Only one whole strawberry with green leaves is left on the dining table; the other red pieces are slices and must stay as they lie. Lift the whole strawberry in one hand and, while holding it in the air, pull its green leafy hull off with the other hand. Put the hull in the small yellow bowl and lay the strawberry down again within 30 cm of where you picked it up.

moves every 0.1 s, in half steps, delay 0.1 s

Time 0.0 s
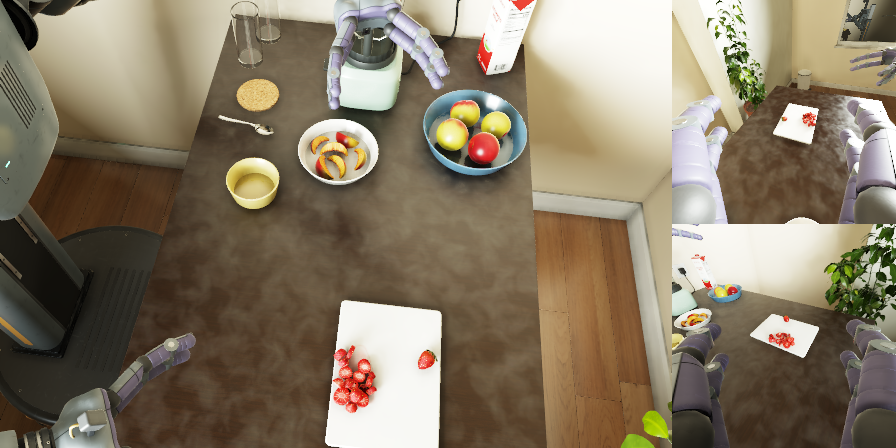C559 R458704299586535537539502408151t522413676i522587676m478587676r478413676e332747321 L524678422523528407403505478151t522588676i522412676m478412676r478588676e418703526

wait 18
R504500501t500501500i500499500m500499500r500501500 L500500498t500499500i500501500m500501500r500499500
R519504507497500504500t500509500i500491500m500491500r500509500 L498500484503498505500t500491500i500509500m500509500r500491500
R540506516495498509500t500512500i500488500m500488500r500512500 L495500465509496511500t500488500i500512500m500512500r500488500
R565512525490496515500t500511500i500489500m500489500r500511500 L496502445516492518500t500489500i500511500m500511500r500489500
R583518530487496518500t500507499i500490499m500490499r500510499e555480427 L496506431519490525500t500492500i500511500m500511500r500489500
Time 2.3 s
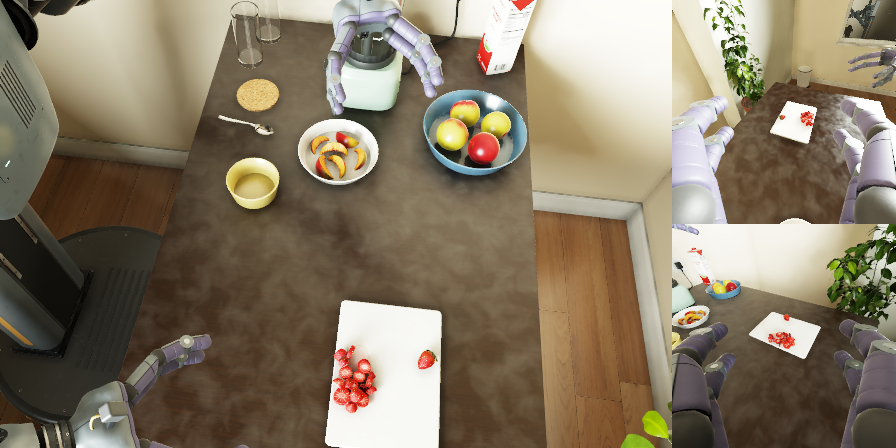C559 R464705302584540537540501408135t522423676i522577676m478577676r478423676e335746317 L523679417523533409403501476135t522577676i522423676m478423676r478577676e420702525

R590520535487496520500t500505500i500489500m500489500r500511500e569474425 L498510429520488527500t500495500i500511500m500511500r500489500
R592520537487496520500t500505500i500489500m500489500r500511500e577466424 L501514436521488525500t500495500i500511500m500511500r500489500
R592522537485496522500t500507500i500488500m500488500r500512500e585460427 L504520442521490525500t500494500i500511500m500511500r500489500
R590524535485496522500t500508500i500489500m500489500r500511500e593458438 L508524447520490527500t500493500i500511500m500511500r500489500
R590526535485496522500t500508500i500489500m500489500r500511500e600456451 L511530451521490525500t500492500i500511500m500511500r500489500
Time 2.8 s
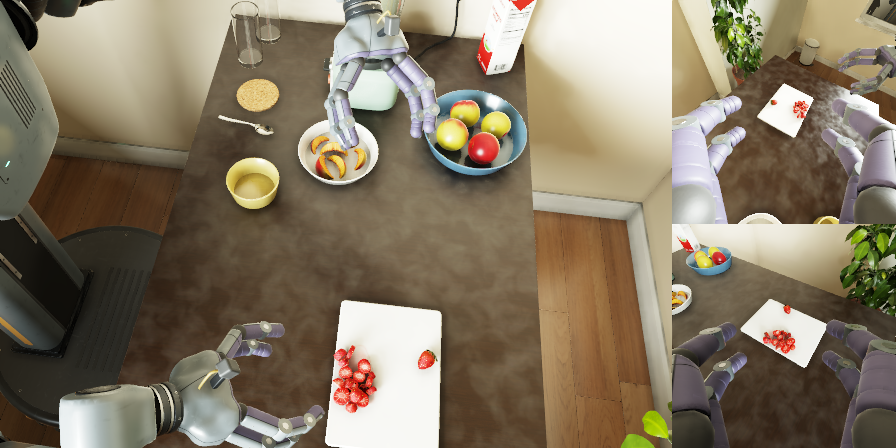C559 R488711311572560534544498410107t522433676i522560676m478560676r478440676e354738297 L523683400520555419408482465109t522567676i522439676m478439676r478561676e433696516

R590528537485496524500t500508500i500488500m500488500r500512500e598442451 L515534454519490525500t500492500i500512500m500512500r500488500
R584530534485496524500t500509500i500488496m500488496r500512496e595434455 L516536460519490525500t500491499i500512497m500512497r500488497
R576532531485496522500t500509500i500488490m500488490r500512490e596448481 L517538468519490523500t500491499i500512491m500512491r500488491
R574536531485496522500t500509500i500487482m500487482r500513482e604464511 L520544473519490523500t500491500i500512485m500512485r500488485
R578538533482494526500t500510498i500488484m500488484r500511484e609466527 L524548473519490523500t500490499i500512483m500512483r500488483
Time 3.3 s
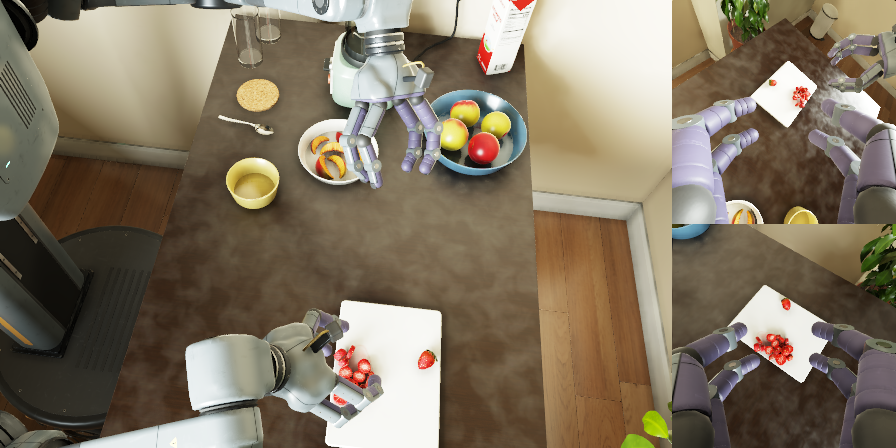C559 R511721320556579526548495413074t522447676i522540669m478540669r478460669e381723286 L527694389512573432418469452075t522553675i522459670m478459670r478541670e445691501

R578544533482494528500t500512491i500497492m500497492r500503492e610462538 L529554478519490523500t500488491i500510489m500509489r500491489
R574546533482494528500t500512485i500497496m500497496r500503496e604460547 L533560480519488525500t500488486i500503495m500503495r500497495
R569550530480494527500t500512483i500498499m500498499r500502499e597460554 L528556486517490523500t500488483i500502499m500502499r500498499
R563552529480494527500t500509493i500498499m500498499r500502499 L521544491514494516500t500490491i500502499m500502499r500498499
R557554528480494527500t500506500i500489495m500489495r500511495 L514526498509496509500t500494502i500509497m500509497r500491497
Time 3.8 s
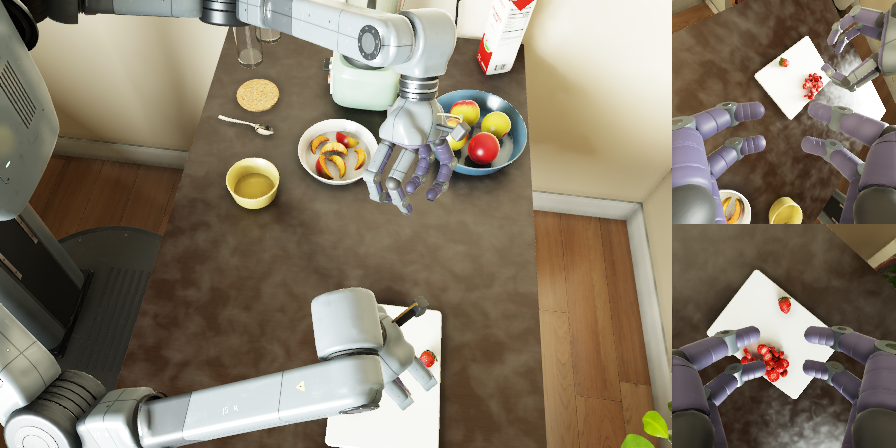C559 R530734327531594514555494417046t522467659i522531656m478531656r478468656e410713297 L535709384499584446431460440045t522534659i522469656m478469656r478531656e452686485

R551556525480494526500t500499500i500499500m500499500r500501500 L506512501t500505506i500501500m500501500r500499500
R541554522483494524500t500500496i500502501m500502501 Lt500502498
R530548518485494522500t500498498i500502501m500502501r500499501e557442556 Lt500499493i500496501
R522540513488496516500t500501498i500502501m500502501r500498501e544446547 Lt500496493
R515530506490498511500e531460539 Lt500498498i500504498m500504498r500496498
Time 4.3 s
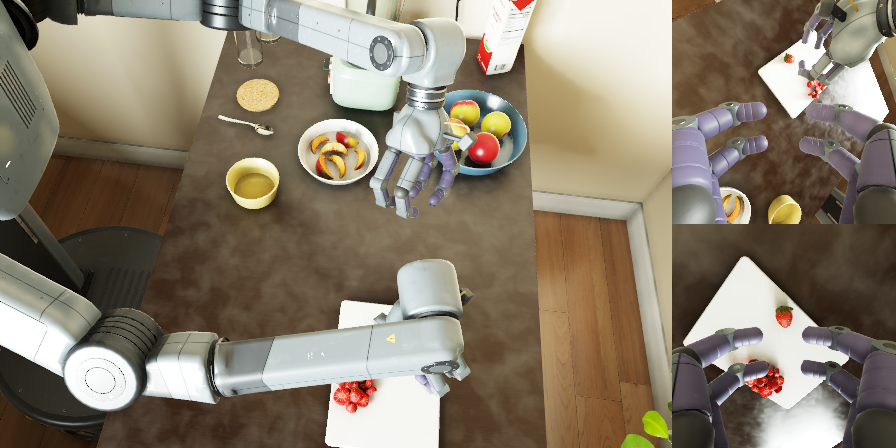C559 R540749332507600499561495421042t522468657i522529655m478529655r478471655e430697314 L536712385497585448433460438042t522532657i522471656m478471656r478529656e453685481

R507518505495498505500e519480525 Lt500494498i500512495m500512495r500488495
Ri500501500m500501500 Lt500499500i500499500m500499500r500501500
R500500500500500500500 Li500495502
hold
hold
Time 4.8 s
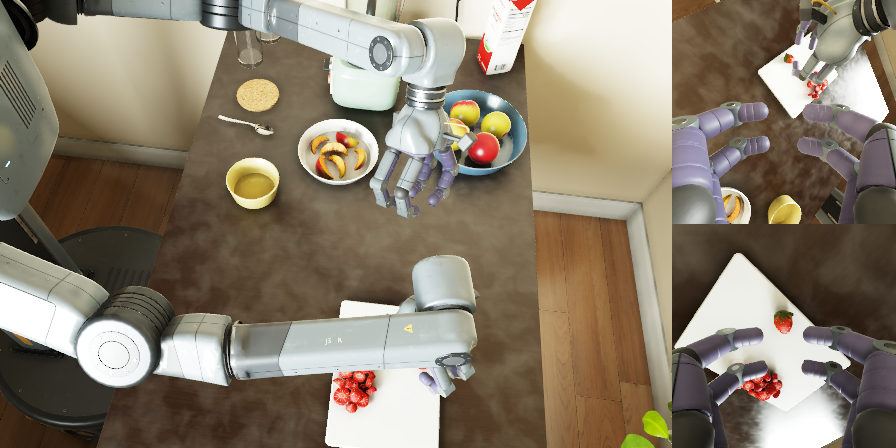C559 R542752333503600496562495421042t522469656i522530656m478530656r478470656e434691320 L536712384497585448433460438038t522529656i522472655m478472655r478528655e453685481

R500502500500498500500
R502512498500488500500
R502526498500480500500
R504534499498478498500
R503538496498480498500
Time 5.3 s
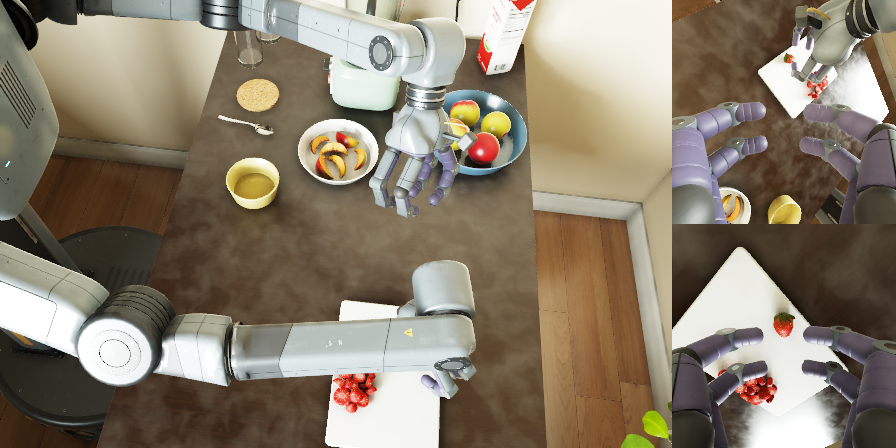C559 R542756332503600496569495428042t522469656i522530656m478530656r478470656e434692320 L536712384498585448433460438040t522530656i522471656m478471656r478529656e453685481

R503532496500488500500
R502528498
R502520500
R500514500
hold
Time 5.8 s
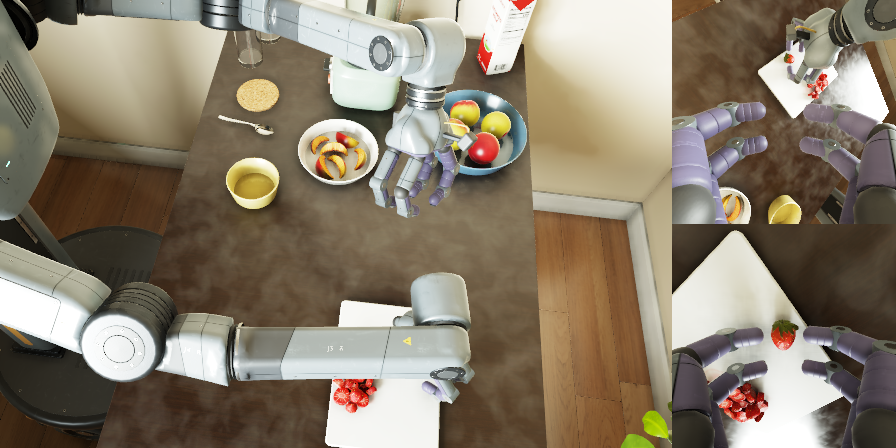C559 R543764332504600496574495433042t522469656i522530656m478530656r478470656e435693322 L536712384497585448433460438040t522530656i522471656m478471656r478529656e453685481

R500502500
Rt500505500i500496500m500496500r500504500
Rt500513500i500488500m500488500r500512500
Ri500488500m500488500r500512500
Rt500509500i500488500m500488500r500511500
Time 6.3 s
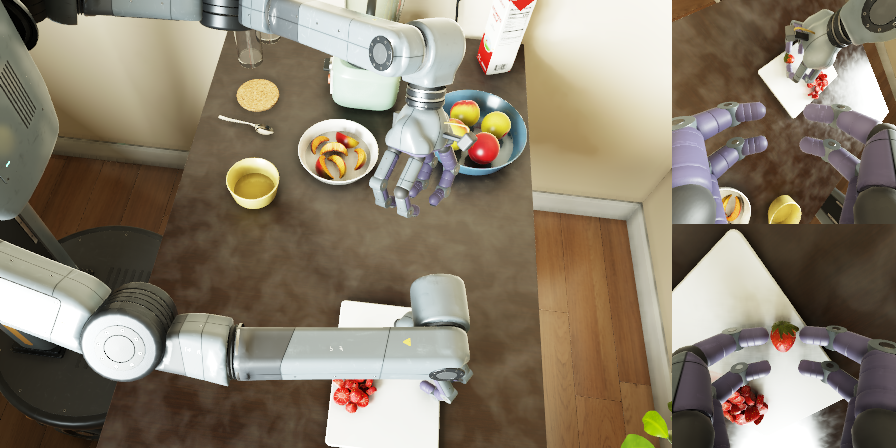C559 R543765332504600496574495433027t522478656i522524656m478524656r478477656e435693322 L536712384497585448433460438040t522530656i522471656m478471656r478529656e453685481

Rt500494500i500500499m500495500
Rt500496498i500496498m500499499r500502499
Rt500501496i500492495m500495496r500505496
Rt500509495i500485493m500488493r500512493
Rt500510496i500485493m500487493r500513493
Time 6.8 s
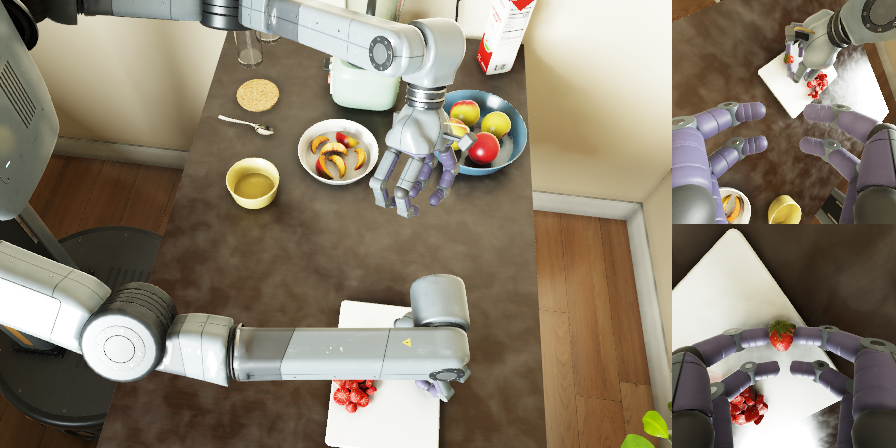C559 R543765332504600496574495433022t522477655i522518655m478514654r478487654e435693322 L536712384497585448433460438040t522530656i522471656m478471656r478529656e453685481

Rt500510497i500485494m500490496r500510496
Rt500510497i500485494m500493498
Ri500485493
Rr500506497
R498498500t500507496i500488493m500496498r500504498
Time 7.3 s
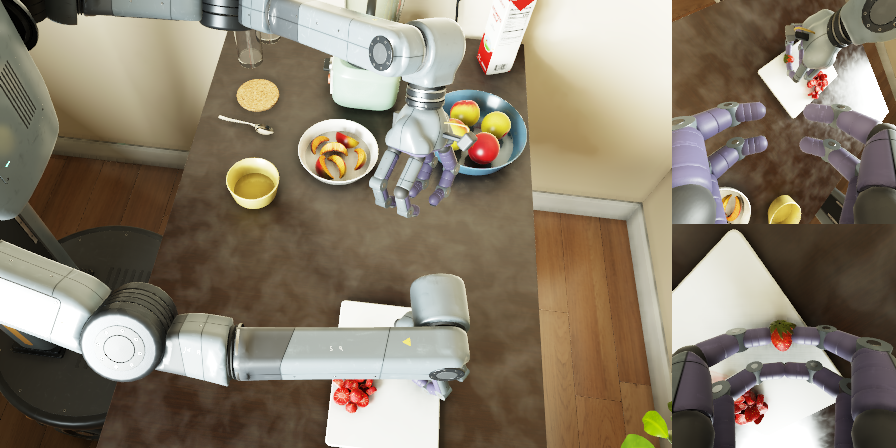C559 R543764332504600496574494433018t522479655i522517656m478508652r478492652e435693322 L536712384497585448433460438040t522530656i522471656m478471656r478529656e453685481

R498482502t500506497i500489494m500498499r500503499
R498466502502500498500t500505498i500491496m500499500r500502500
R497460504509500491500t500504498i500492496m500500501r500501500
R493466505518500484500r500501500 L500498498
R491470505525502479500t500503498i500493496m500501500r500499500 L504500488
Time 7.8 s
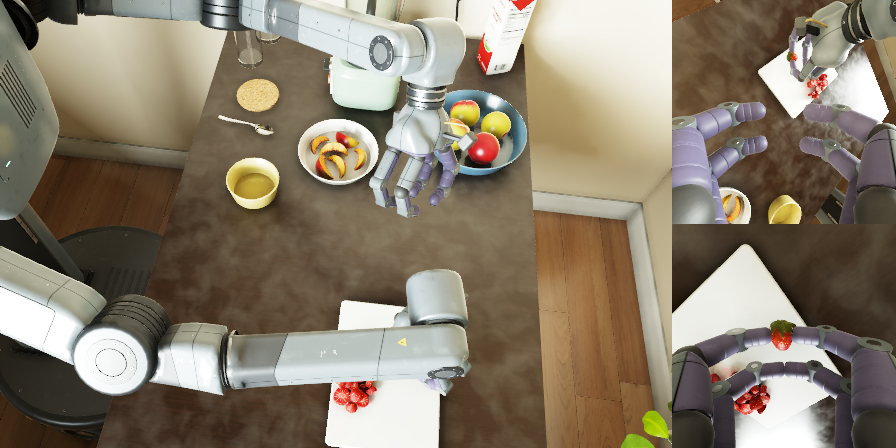C559 R542758333509600501574494433018t522479656i522517656m478508653r478492653e433695318 L536712385497585448433460438040t522530656i522471656m478471656r478529656e453685481

R493468507527502478500i500494497 L510504475
R490468511527502478500t500503499m500501500r500499500 L515506462
R490470515527502478500e448550466 L521508452
R488472516528502476500t500504499i500493497m500499500r500501500 L521510448500498498500
R487474520528502476500t500505497 L522510446
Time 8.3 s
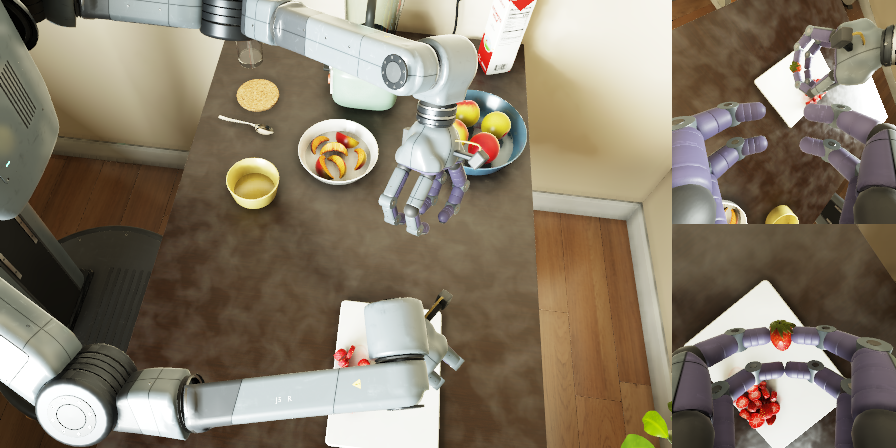C559 R541749337530592524572495430019t522478656i522516656m478510653r478491653e420707305 L540713375497585448433460438040t522530656i522471656m478471656r478529656e455683472

R485474522525502477500i500493496m500499499r500502499 L519510448
R485476524525500477500r500501499 L515510448
R486476526527500478500t500504498 L513512447
R484478528527502478500 L509516447
R481478532528502476500 L503518450
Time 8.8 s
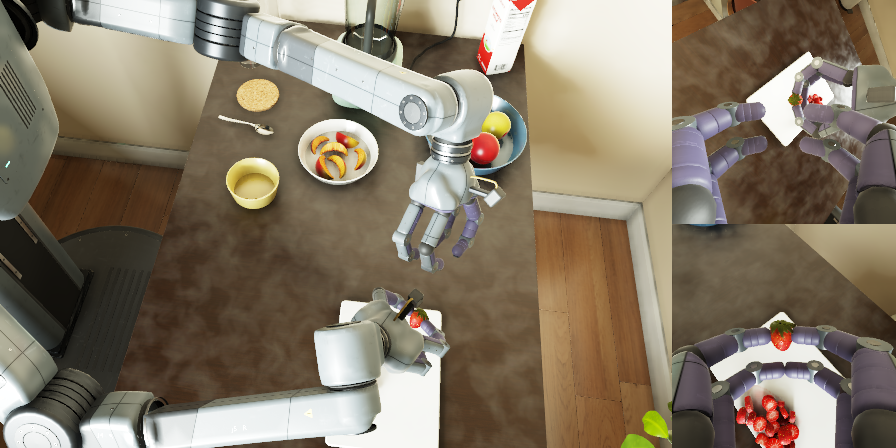C559 R537741344549575544570498428019t522479656i522517656m478509653r478492653e406719299 L545717361498585448433460438040t522530656i522471656m478471656r478529656e456678455

R481480534527502478500e450550513 L496516457
R486484530521500481500t500505498i500492496m500499500 L492514471500498498500
R490490525516500486500r500501500 L490512482
hold
R497500504 L498502498
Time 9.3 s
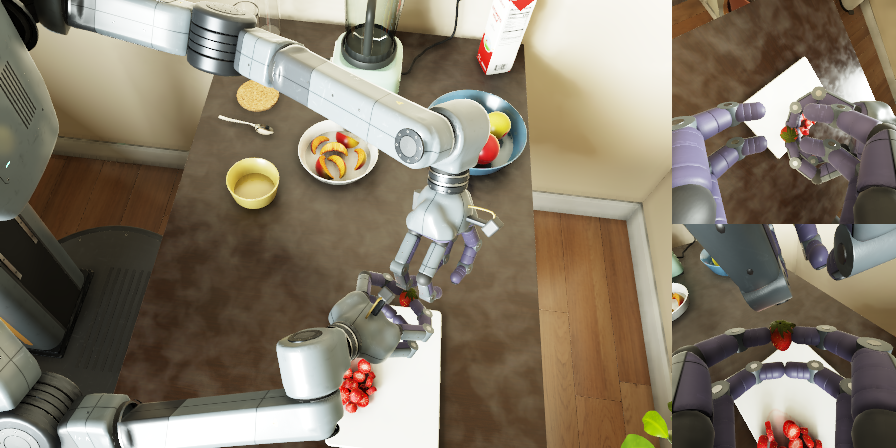C559 R534736351560557557568500427019t522479656i522516656m478509653r478492653e394730301 L543721352499586448433461437040t522530656i522471656m478471656r478529656e455678446

R500498500500500498500
hold
hold
Rt500504499 L489512492
L480526485e498520516
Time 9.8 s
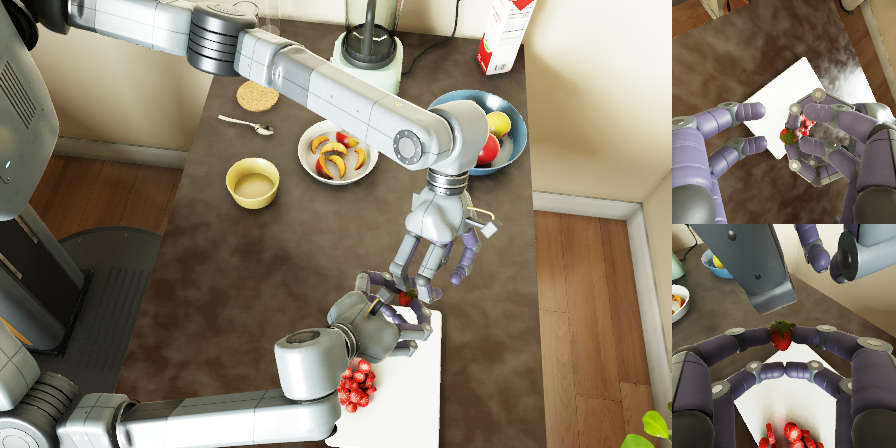C559 R534736351561556557568500427019t522479656i522516656m478509653r478492653e393731302 L543721352499586448433461437040t522530656i522471656m478471656r478529656e455678446

Ri500493497 L480530485e497520518
Rr500500499 L485526492
L489522494
Rt500504498m500501500r500499500 L493514495
L496508497
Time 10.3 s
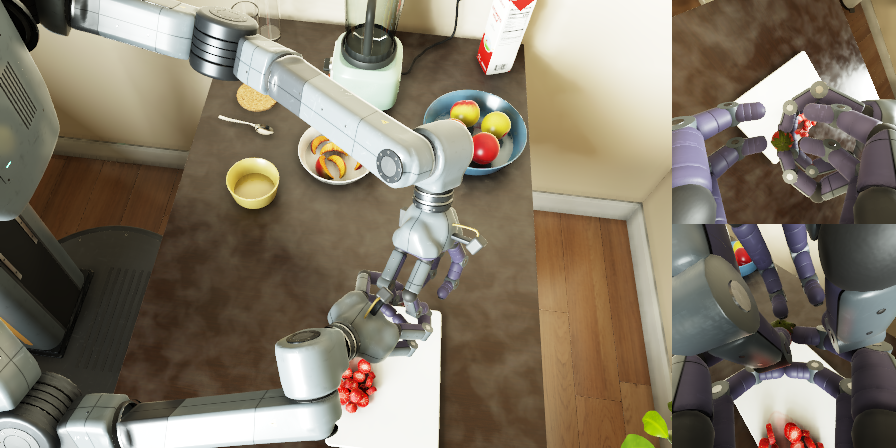C559 R534736351561556557569500427019t522478656i522517656m478509653r478491653e393731302 L539728349499586448433461437040t522530656i522471656m478471656r478529656e455683449

Rm500500501
Ri500493496m500499500r500501500
Rt500505498i500492496 Lt500489500i500508500m500508500r500492500
Lt500486500i500512500m500512500r500488500
Li500512500m500512500r500488500
Rt500504498i500493496 Lt500504499i500499499m500500499r500501499
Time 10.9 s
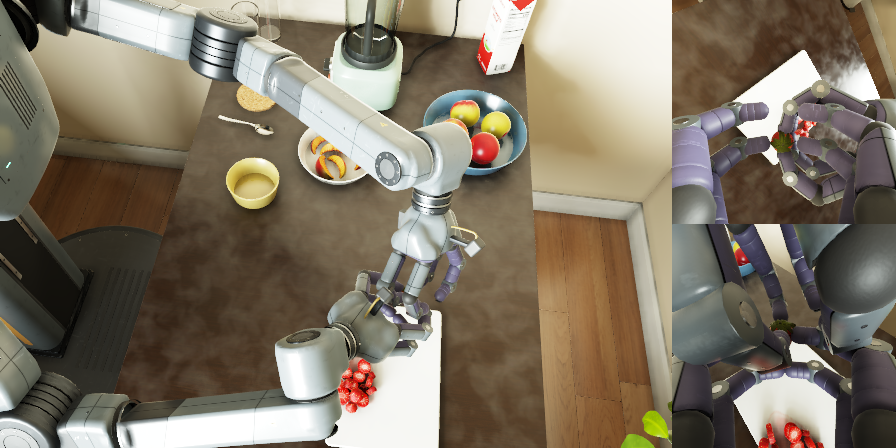C559 R534736351561556557568500427019t522479656i522517656m478509654r478491653e393731302 L539729349499586448433461437025t522521656i522477656m478476656r478523656e454684449

Lt500505499i500498498m500502497r500499497
hold
Lt500497499i500503499m500506498r500495499
hold
Lm500505499
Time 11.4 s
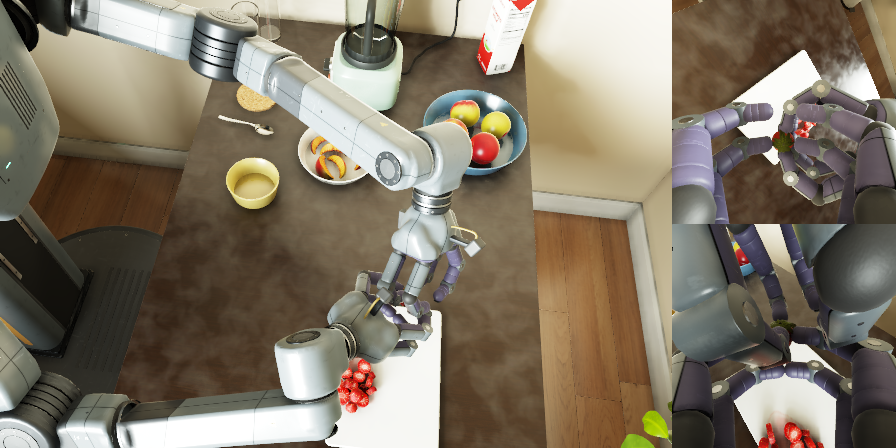C559 R534736351561556557569500427019t522479656i522517656m478509654r478491653e393731302 L539729349499586448433461437021t522520655i522480654m478477655r478522655e454684449

hold
hold
Lm500505498r500496498
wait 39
L500500500
L500498500
hold
L500498500
hold
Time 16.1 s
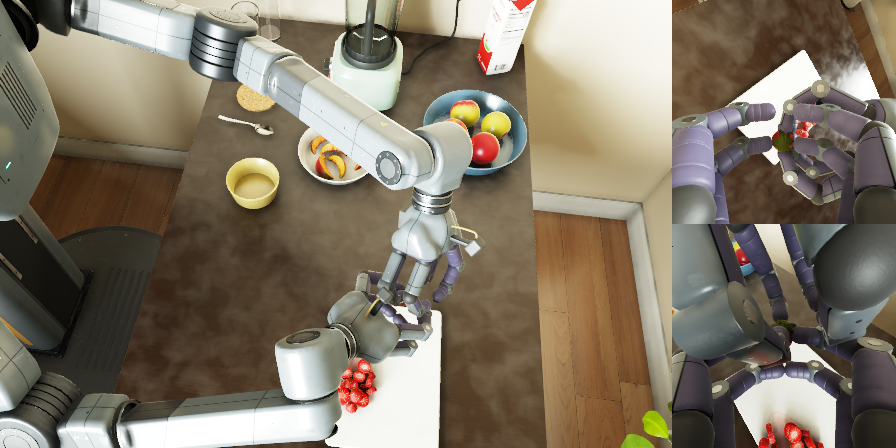C559 R534736351561556557569500427019t522479656i522517656m478509654r478491653e393731302 L539728349499586448433461437018t522519654i522482654m478477656r478522655e454684449

L502496500
hold
hold
L500498502
L500496502
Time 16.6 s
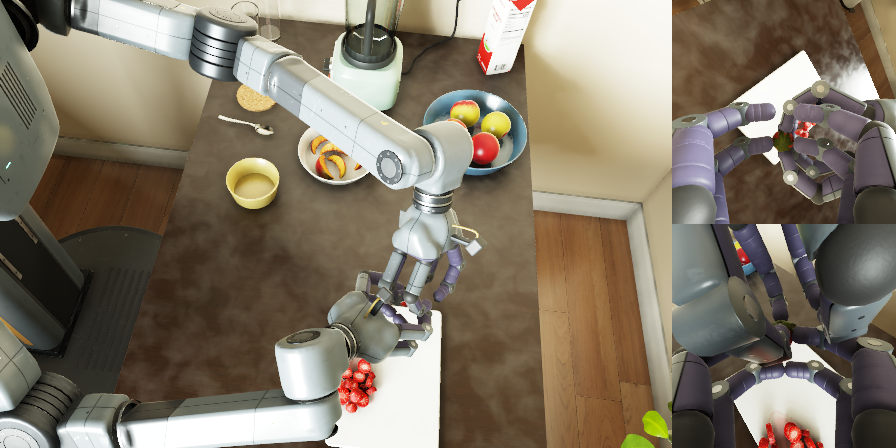C559 R534736351561556557569500427019t522479656i522517656m478509654r478491653e393731302 L539728349499586448433461437018t522519654i522482654m478478655r478521655e454684449

L502494502
hold
L502494502
L502492502
L502490502
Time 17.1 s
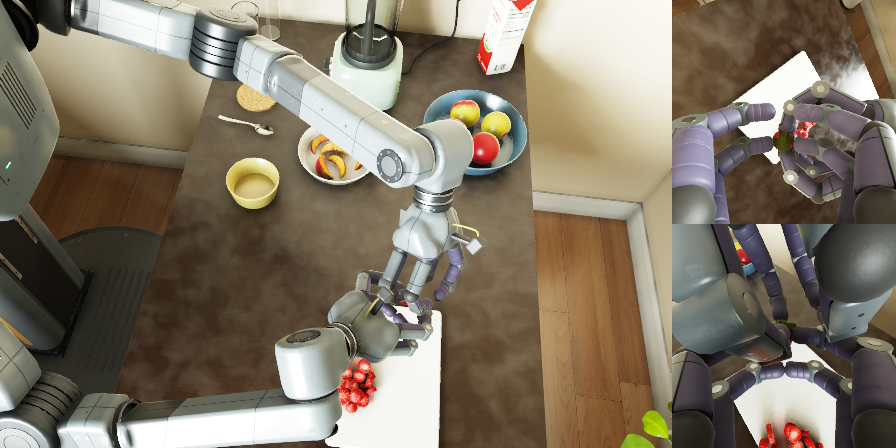C559 R534736351561556557569500427019t522479656i522517656m478509654r478491653e393731302 L539727349499586448433461437018t522519654i522482654m478479655r478522656e454683449

L503490505
L505488507
L507488507500500500500
L509486509t500499500i500502500m500505498r500494497
L510484512
